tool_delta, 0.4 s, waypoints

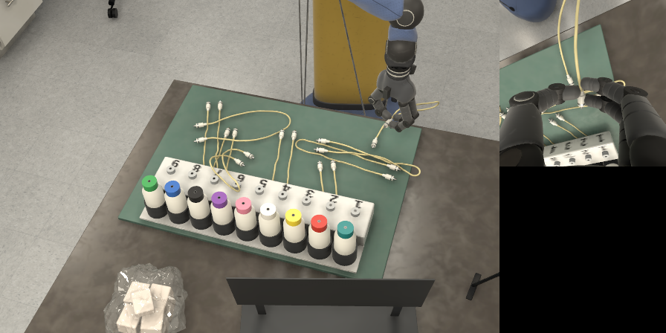R 280 1436 1335, -2 100 -3, 72 0 -70, 2, tips 0 -15 158, 15 5 161, -15 14 160. Base. Camera 1548, -6 77 64, 100 8 0

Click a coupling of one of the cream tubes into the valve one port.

R461504449469483493498t500506497i500495497m500494497 B500501500
